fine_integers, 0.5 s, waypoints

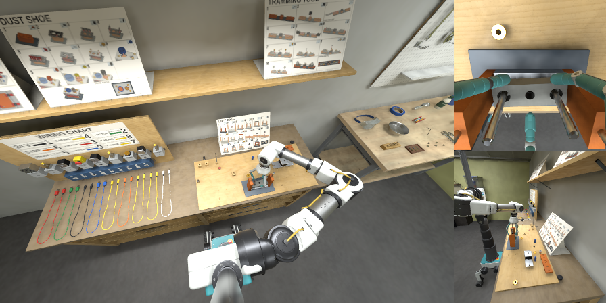R 390 -321 98, -8 -1 -100, -50 -86 5, 64, tips 0 -38 199, 33 19 199, -34 19 200. Base. Camera 49 -25 1085, 53 -11 -84, -21 -98 0
39007,-32063,9782,30022,-8098,-1097,6389,0,-3810,19932,3321,1895,19903,-3360,1920,19962,0,0,0

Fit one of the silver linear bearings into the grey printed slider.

39073,-32079,11539,30047,-7958,-1079,5703,0,-3311,19932,2921,1695,19903,-2852,1616,19963,-3,55,1
